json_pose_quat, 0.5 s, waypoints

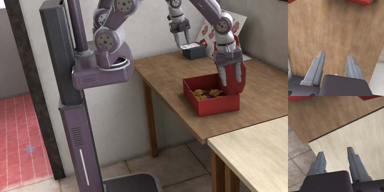R 486 -341 221, 13 -1 -99, 99 -7 13, 45. L 447 195 220, 15 0 -99, -99 -6 -15, 44. Base. Camera 24 -1465 754, 10 90 -43, 98 -16 -11
{"right": {"position": [0.486, -0.341, 0.221], "rotation": [0.048, 0.731, 0.679, 0.047], "gripper": 0.045}, "left": {"position": [0.447, 0.195, 0.220], "rotation": [0.052, -0.727, 0.682, -0.053], "gripper": 0.044}, "base": [0.000, 0.000, 0.000]}

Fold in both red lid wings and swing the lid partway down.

{"right": {"position": [0.576, -0.287, 0.221], "rotation": [0.000, 0.702, 0.706, 0.095]}, "left": {"position": [0.572, 0.155, 0.221], "rotation": [0.007, -0.700, 0.708, -0.096]}}
